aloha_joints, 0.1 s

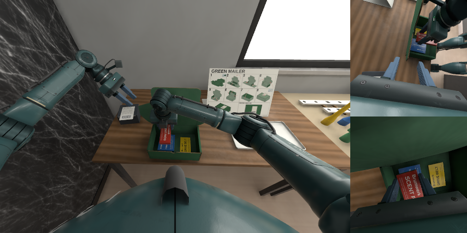R joints 64 4 -74 84 49 -97 75, 480 45 120, 23 -1 -97, -6 -100 0, 49. L joints 68 42 -53 73 102 -92 -64, 542 201 238, -6 -60 -80, -100 6 3, 46. Torso joints 414. Base. Head 0 45. Camera 111 0 564, 71 0 -71, 0 -100 0
[1.191, 0.727, -0.922, 1.280, 1.786, -1.610, -1.118, 0.42, 1.119, 0.075, -1.289, 1.472, 0.859, -1.686, 1.316, 0.45, 0.414, 0.000, 0.000, 0.000, 0.000, 0.787]

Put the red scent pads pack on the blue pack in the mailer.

[1.192, 0.726, -0.923, 1.279, 1.786, -1.610, -1.118, 0.42, 1.094, 0.075, -1.303, 1.455, 0.838, -1.656, 1.311, 0.41, 0.414, 0.000, 0.000, 0.000, 0.001, 0.786]
